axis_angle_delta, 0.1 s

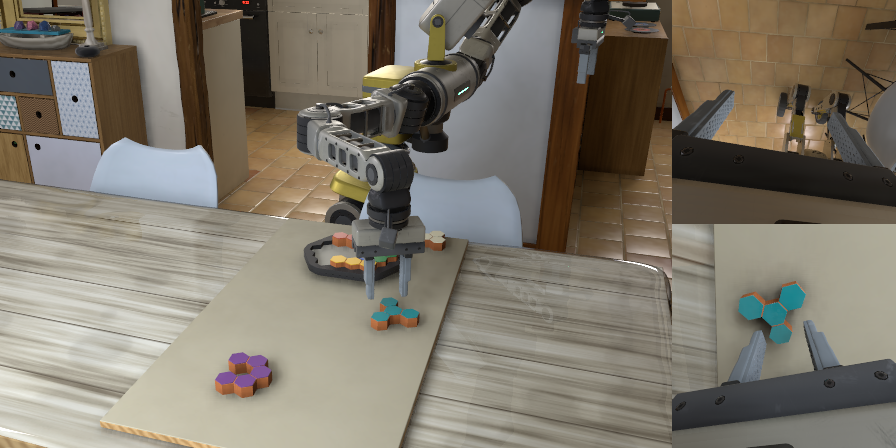R 220 -699 63, 0 0 -100, -81 -59 0, 45. L 356 260 249, 0 0 -100, -1 -100 0, 110. Base. Camera 627 -1666 645, -42 81 -40, 89 46 -1

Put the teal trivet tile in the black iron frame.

right position: 1.2 0.4 0.0; rotation: 0.00 0.00 1.00 1.5
left position: 0.1 -0.3 0.0; rotation: 0.00 0.00 -1.00 0.5
base: 0.0 0.0 -1.2
